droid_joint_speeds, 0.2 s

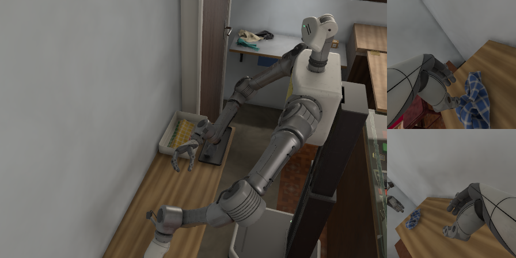R joints 40 22 -80 84 -13 -8 132, 524 185 168, -27 84 -47, 95 31 0, 35, tips 14 25 134, 25 76 136, 7 76 135, -12 77 132. L joints 40 83 -89 97 37 -59 136, 493 661 126, 0 -1 -100, -20 -98 1, 36, tips 14 -25 134, 25 -77 135, 7 -77 136, -12 -78 131. Torso joints 910. Base. Camera 178 1222 1371, 21 -72 -66, -96 -29 1

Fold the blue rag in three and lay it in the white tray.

[-0.01, -0.01, 0.00, -0.01, 0.00, 0.01, -0.01, 0.66, 0.000, 0.000, 0.000, 0.000, 0.000, 0.000, 0.000, 0.000, 0.000, 0.000, 0.000, 0.000, 0.13, -0.27, -0.02, -0.26, 0.39, -0.32, 0.27, 0.66, 0.000, 0.000, 0.000, 0.000, 0.000, 0.000, 0.000, 0.000, 0.000, 0.000, 0.000, 0.000, 0.004, 0.000, 0.000, 0.00]
